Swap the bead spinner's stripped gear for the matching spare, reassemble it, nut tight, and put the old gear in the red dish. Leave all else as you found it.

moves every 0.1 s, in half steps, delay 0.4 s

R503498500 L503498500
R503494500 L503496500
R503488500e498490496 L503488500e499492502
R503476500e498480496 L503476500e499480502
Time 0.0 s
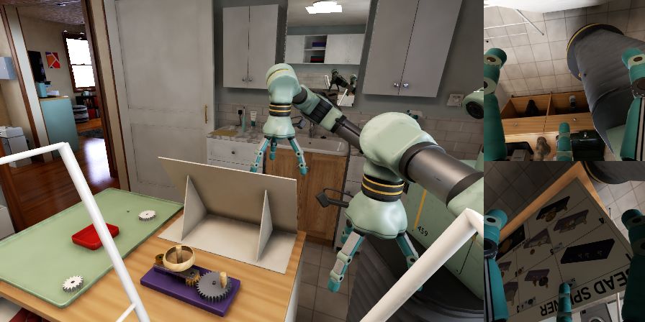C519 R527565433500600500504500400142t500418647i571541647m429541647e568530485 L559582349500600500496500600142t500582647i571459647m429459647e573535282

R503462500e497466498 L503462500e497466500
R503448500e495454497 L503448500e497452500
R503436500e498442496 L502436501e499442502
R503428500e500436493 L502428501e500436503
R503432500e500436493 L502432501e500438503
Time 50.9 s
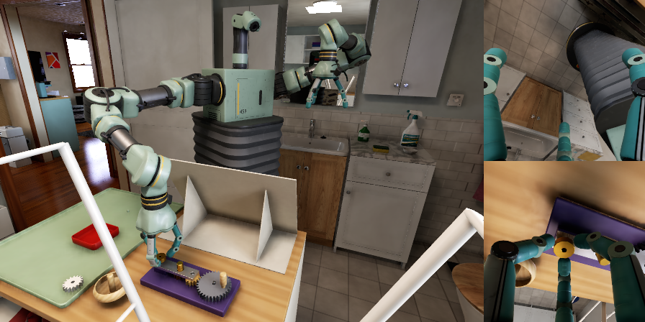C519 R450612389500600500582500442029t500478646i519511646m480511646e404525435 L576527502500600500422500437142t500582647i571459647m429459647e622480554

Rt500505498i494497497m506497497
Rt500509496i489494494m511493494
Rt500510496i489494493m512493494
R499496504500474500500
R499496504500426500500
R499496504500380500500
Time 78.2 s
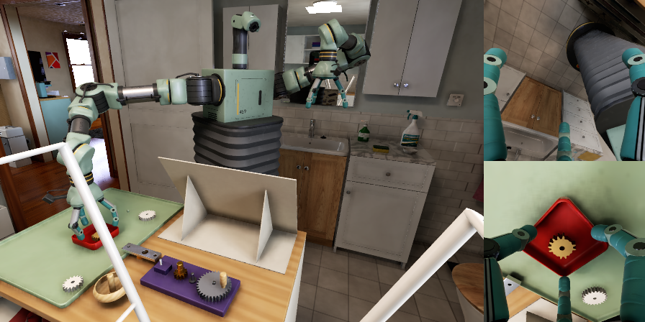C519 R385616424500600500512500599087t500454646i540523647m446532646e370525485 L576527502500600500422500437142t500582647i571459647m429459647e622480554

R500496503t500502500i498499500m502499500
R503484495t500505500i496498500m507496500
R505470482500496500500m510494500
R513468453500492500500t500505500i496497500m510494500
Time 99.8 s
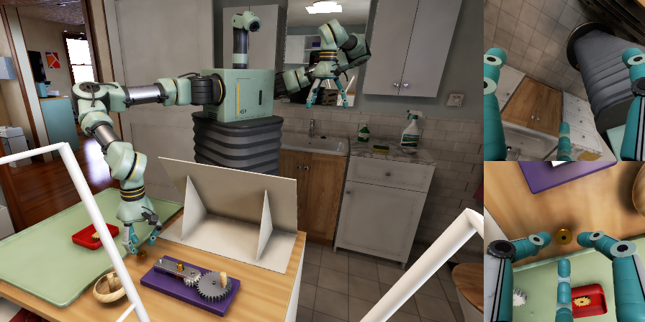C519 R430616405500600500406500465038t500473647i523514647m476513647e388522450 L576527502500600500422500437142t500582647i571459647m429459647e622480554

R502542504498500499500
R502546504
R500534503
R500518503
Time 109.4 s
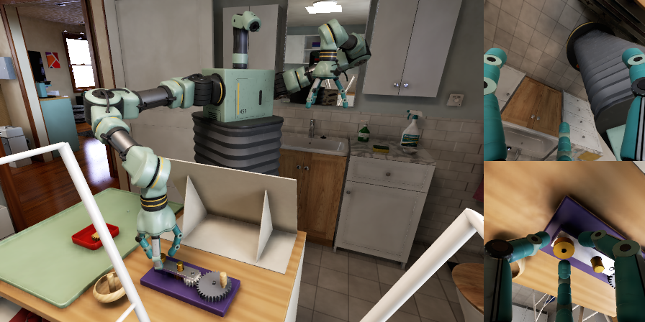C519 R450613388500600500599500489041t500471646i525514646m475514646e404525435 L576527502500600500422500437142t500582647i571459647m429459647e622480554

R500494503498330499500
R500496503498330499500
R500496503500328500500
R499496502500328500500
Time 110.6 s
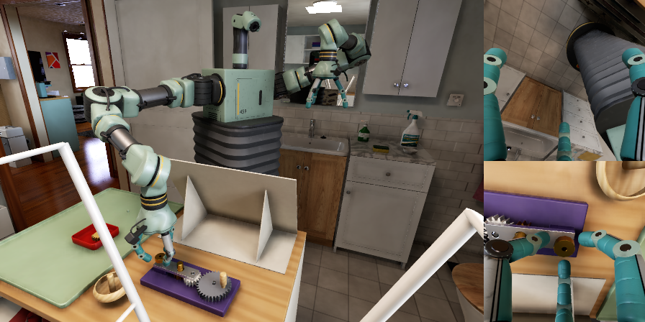C519 R450612389500600501416499554041t500471646i525514646m475514646e405523434 L576527502500600500422500437142t500582647i571459647m429459647e622480554

R500498503500330500500t500503499i497498499m504498499
R500498503500328500500t500502500i498499500m502499500e506494495
R500500503500328500500t500503499i496498499m504497498
R500502503500338500500t500507498i492495497m509495497
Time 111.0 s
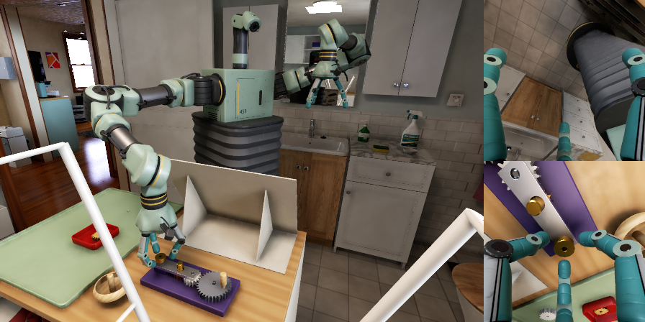C519 R450612389499600500405499467041t500471646i525514646m475514646e405523434 L576527502500600500422500437142t500582647i571459647m429459647e622480554

R500500503500380500500t500503501i498499501m503498501
R498500503500428500500t500501502i499499502
Rt500501502i500500502m496503502
Rt500504500i497498500
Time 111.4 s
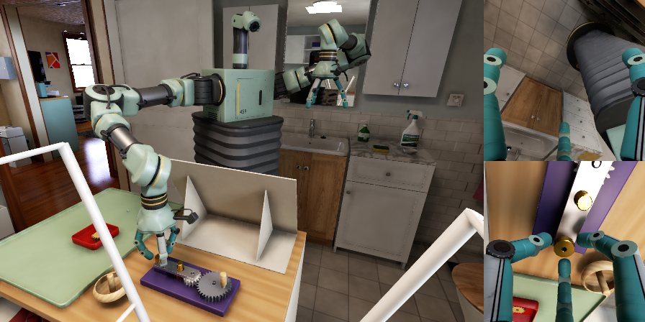C519 R450612388500600500467500406033t500475646i521512645m479512645e405522434 L576527502500600500422500437142t500582647i571459647m429459647e622480554

Rt500506500i496498500
R500496503t500503500i496498500
Rt500503498i496498498m505497498
Rt500508495i491494494m511493495
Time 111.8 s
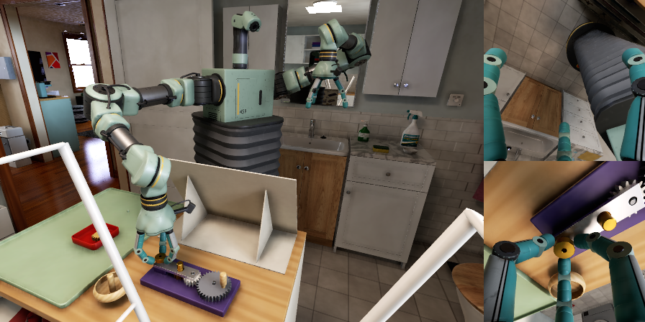C519 R450613388500600500508500400028t500478647i518511647m480512647e405522434 L576527502500600500422500437142t500582647i571459647m429459647e622480554

Rt500513493i485491491m516490492
R500496503500508500500t500511495i487492493m511493495
R500496503500550500500t500509497i490494495m508496497
R500496503500598500500
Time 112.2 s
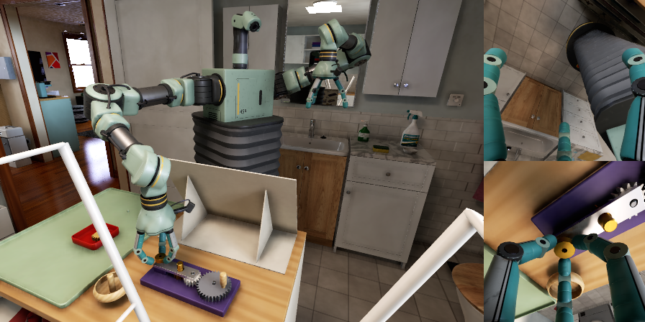C519 R450613389500600500508500400023t500481646i516510646m482510645e405522434 L576527502500600500422500437142t500582647i571459647m429459647e622480554

R500496503500640500500
R500496503500660500500i490493495e506500495
R500496503500668500500t500510496i488492494m509495496
R500496503500670500500t500511495i487491493m511494495
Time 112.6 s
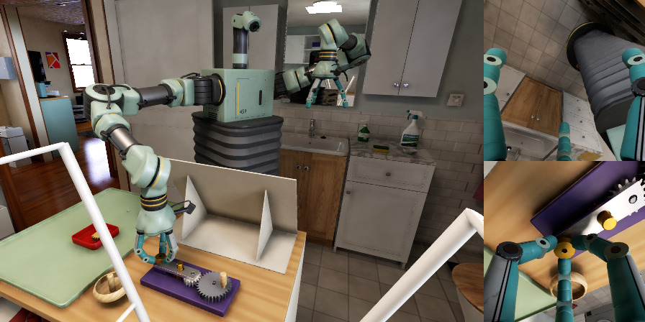C519 R450613389500600500489500401022t500481646i516509646m483510645e405522434 L576527502500600500422500437142t500582647i571459647m429459647e622480554

R500496503500670500500t500512494i485491492m512493494
R499496502499670502500
R499496502499670502500
R499496502500672500500i485490491
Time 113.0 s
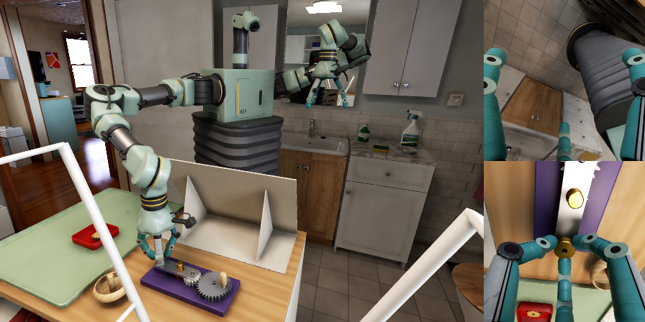C519 R450613389500600500418500442021t500482646i516509646m483510645e405522434 L576527502500600500422500437142t500582647i571459647m429459647e622480554

R500496503500672500500
R500496503500672500500e505502496
R500496503500670500500
R500496503500670500500
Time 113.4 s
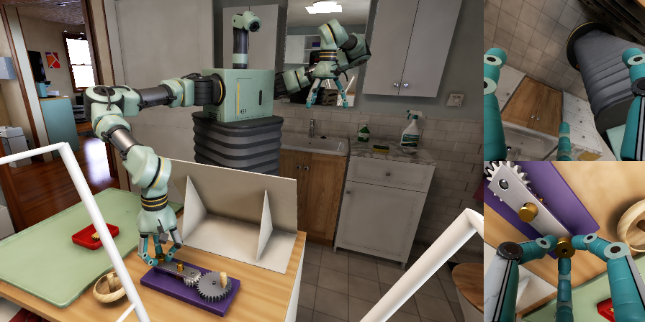C519 R450613388499600500404499527021t500482646i516509646m483510645e405524434 L577527502500600500422500437142t500582647i571459647m429459647e622480554

R499496504500670500500
R499496504500672500500
R499496504500672500500
R500496503500672500500
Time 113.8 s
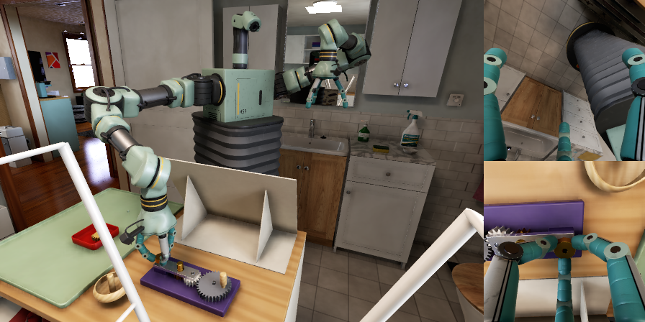C519 R450613388500600501462499592021t500482646i516509646m484510645e405524434 L576527502500600500422500437142t500582647i571459647m429459647e622480554

R500496503500670500500e505502496
R500496503500670500500
R500496503500670500500
R500496503500672500500
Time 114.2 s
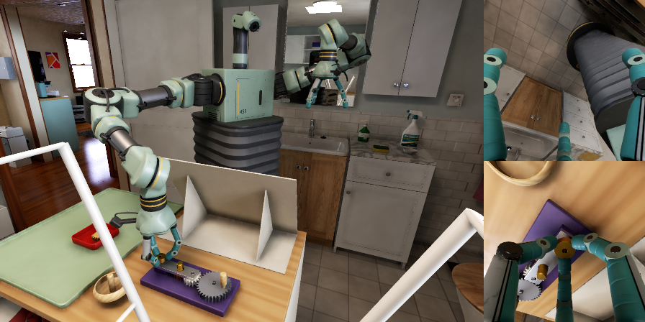C519 R450613388500600500549500587021t500482646i516509646m484510645e404525435 L576527502500600500422500437142t500582647i571459647m429459647e622480554

R500496503500672500500
R500496503500664500500
R500496503500622500500
hold
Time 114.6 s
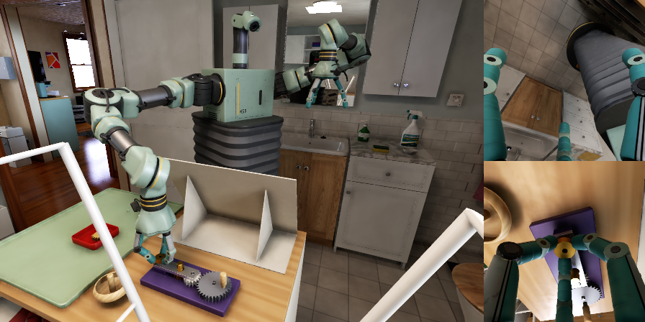C519 R450613388500600500599500517021t500482646i516509646m484510645e404525435 L576527502500600500422500437142t500582647i571459647m429459647e622480554

hold
Rt501508496i490493495m507496497
Rt501508496
Rt501509496
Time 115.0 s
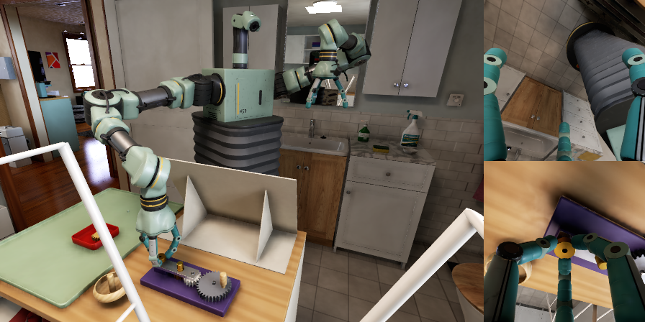C519 R450613388500600500585500448021t500482646i516509646m484510645e404526435 L576527502500600500422500437142t500582647i571459647m429459647e622480554

Rt500507497i492494496m505497498
Rt500502499i497498499m502499499
Rt500499500i501500500m499500500
Rt500498500i502501500m498501500
Rt500497500i503502500m497502500
Rt500497500i503502500m497502500
Rt500497500m498501500
Rt500497500i502502500
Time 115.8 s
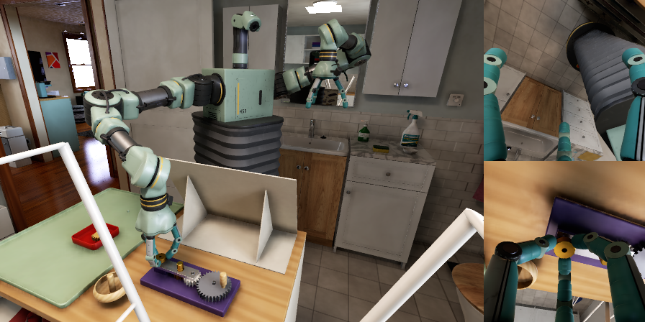C519 R450613388500600500583500444025t500479646i518509646m482510645e404526435 L576527502500600500422500437142t500582647i571459647m429459647e622480554

R500496503500492500500t500496500i504503500m496502501
R500494503500452500500t500496500i504503500
R500492503500402500500m496502501
R500492503500362500500e507492493
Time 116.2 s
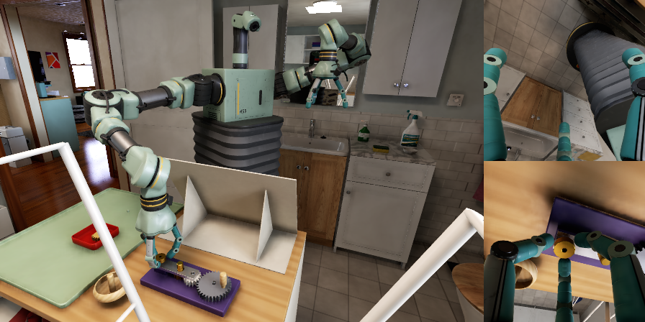C519 R450613388500600500583500444032t500475646i521511646m480512645e404526435 L576527502500600500422500437142t500582647i571459647m429459647e622480554

R499490504500342500500
R500492503500334500500
R500492503500330500500
R500494503500330500500
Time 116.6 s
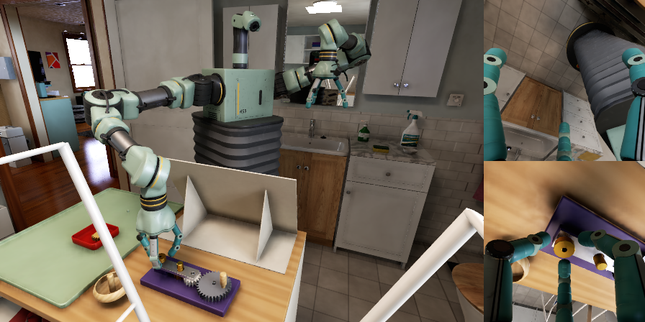C519 R450612388500600500598500479041t500472646i525514646m476514646e404526435 L576527502500600500422500437142t500582647i571459647m429459647e622480554

R500496503500328500500
R500496503500330500500
R500496503498328499500
R500496503498330499500e507494493
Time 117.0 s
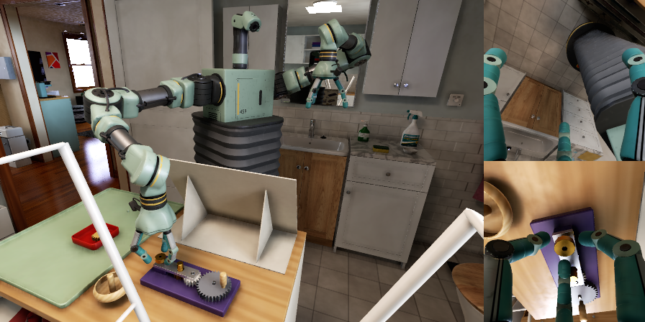C519 R450612388500600501579500562041t500471646i525514646m475514646e404525435 L576527502500600500422500437142t500582647i571459647m429459647e622480554

R500496503498328499500
R499496504500330500500
R500496503500328500500
R500496503500330500500
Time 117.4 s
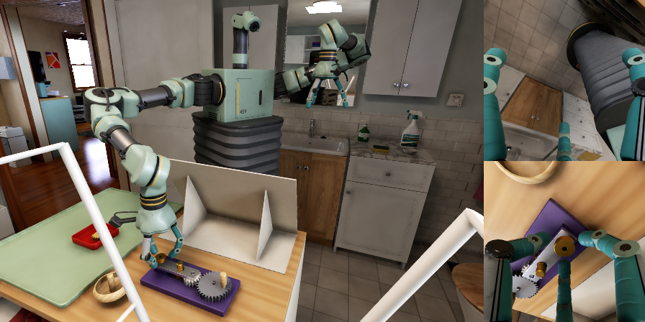C519 R450612388500600501501499600041t500471646i525514646m475514646e404524434 L576527502500600500422500437142t500582647i571459647m429459647e622480554

R500496503500328500500
R500496503498330499500
R500496503498328499500e507494493
R499496504498330499500
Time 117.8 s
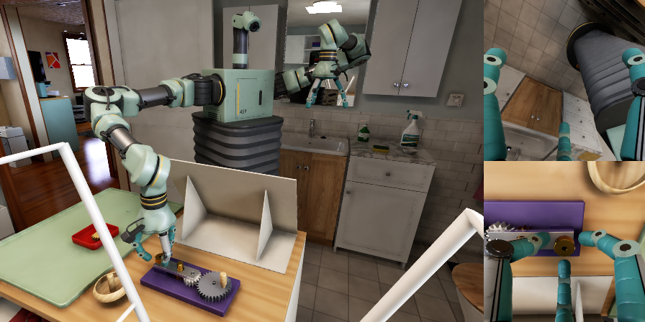C519 R450612388500600501422499563041t500471646i525514646m475514646e405523434 L576527502500600500422500437142t500582647i571459647m429459647e622480554

R499496504499330502500t500503500i497499500m502499500
R499498504499330502500t500504499i495498499m504497499
R500500503500328500500t500502500i498499500m502499500
R500502503500328500500t500504499i495497498m505497498
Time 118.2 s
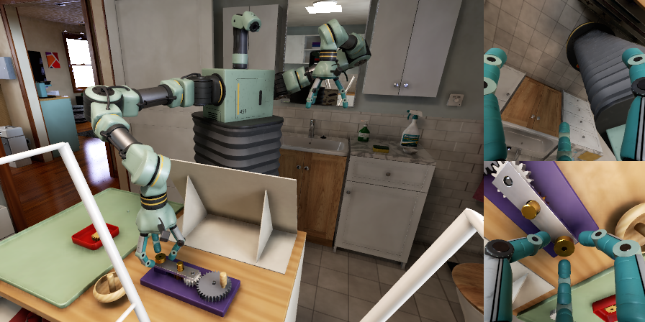C519 R450612388500600500402500478041t500471646i525514646m475514646e405523434 L576527502500600500422500437142t500582647i571459647m429459647e622480554

R500502503500336500500t500502501i498499501m502499501
R500500503500380500500t500504501i497498501m503498501
R500498503500428500500t500504501i498499501m502499501
Rt500505500i496498500m504498500
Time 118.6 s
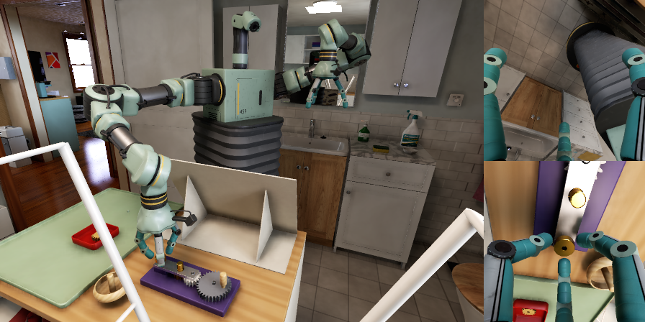C519 R450612389500600500456500410033t500475646i521512646m479512646e405522434 L576527502500600500422500437142t500582647i571459647m429459647e622480554

Rt500506500i495497500m505497500
Rt500501499
Rt500504498i497498498m504498498
Rt500509496i491495495m510495495
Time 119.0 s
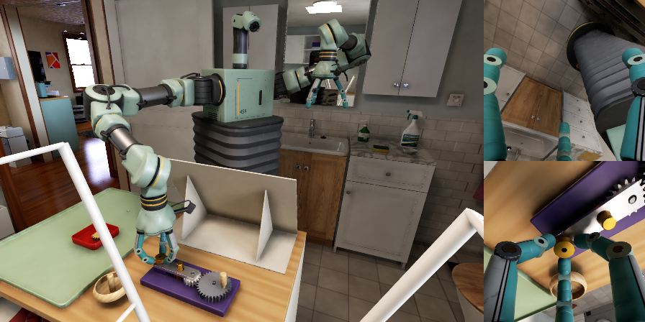C519 R450613389500600500507500400025t500479647i518511647m482510647e405522434 L576527502500600500422500437142t500582647i571459647m429459647e622480554

Rt500514493i485492491m515492491
Rt500515493i484491491m516491491
R500496503500508500500
R500496503500550500500e506496495
R500496503500598500500
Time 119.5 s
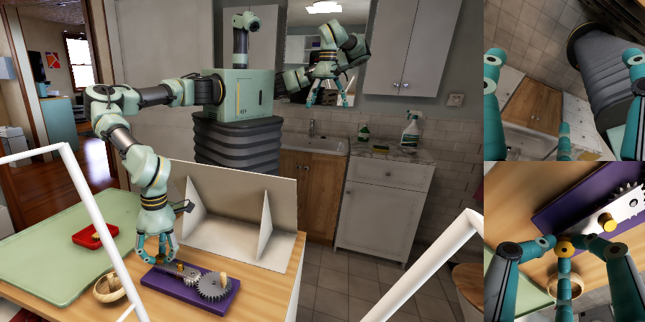C519 R450613389500600500508500400022t500481647i516509646m484509647e405522434 L576527502500600500422500437142t500582647i571459647m429459647e622480554

R500496503500638500500
R500496503500660500500t500512495i486493493m513491493
R500496503500668500500t500513494i485493492m514490492
R499496502499670502500t500514494i484492491m515490491
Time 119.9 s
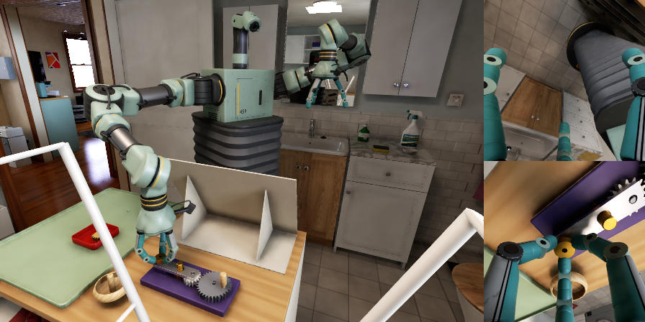C519 R450613389500600500489500401021t500481646i516509646m484510646e405522434 L576527502500600500422500437142t500582647i571459647m429459647e622480554

R499496502499670502500
R500496503499670502500m515490491e505500496
R500496503500672500500
R500496503500672500500
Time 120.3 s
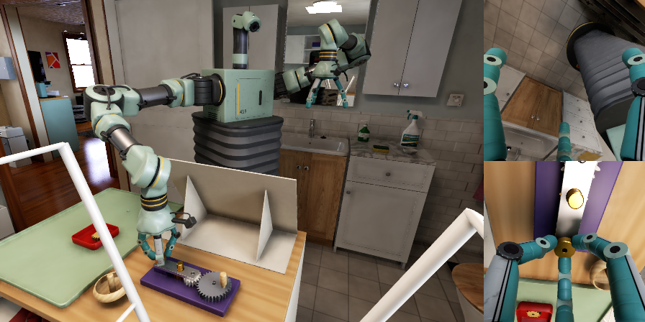C519 R450613389500600500418500442021t500481646i516509646m484510646e405523434 L576527502500600500422500437142t500582647i571459647m429459647e622480554

R500496503500672500500
R499496504500670500500
R499496504500670500500
R499496504500670500500i484493492m515489491
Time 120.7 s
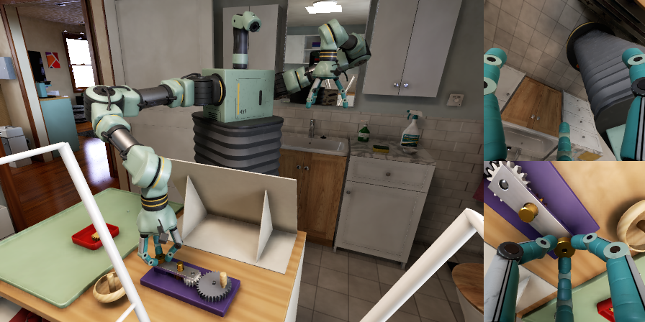C519 R450613388500600500404499528021t500482647i516509646m484510646e405523434 L576527502500600500422500437142t500582647i571459647m429459647e622480554

R499496504500672500500e506502495
R499496504500672500500
R500496503500672500500
R500496503500672500500
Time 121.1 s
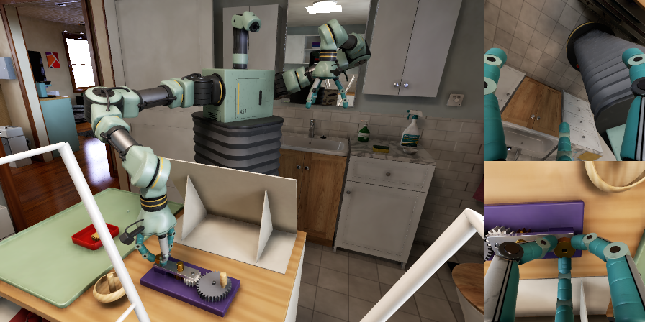C519 R450613388500600501462499592021t500481647i516509646m484510646e405524434 L576527502500600500422500437142t500582647i571459647m429459647e622480554

R500496503500670500500
R502496504500670500500
R502496504500670500500
R502496504500672500500
